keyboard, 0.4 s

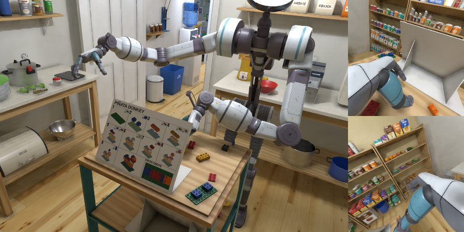R -412 426 1278, 27 59 -76, -94 0 -33, 119, tips 21 -14 152, 30 130 154, 6 130 155. L 44 671 1093, -71 68 -15, -20 0 98, 33, tips 22 -21 153, 22 -95 154, 9 -55 92. Base. Camera 1628, 3 45 89, 100 -6 0

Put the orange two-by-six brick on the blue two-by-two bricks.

L> a53 f6 w94 i1 e11 l3 x1
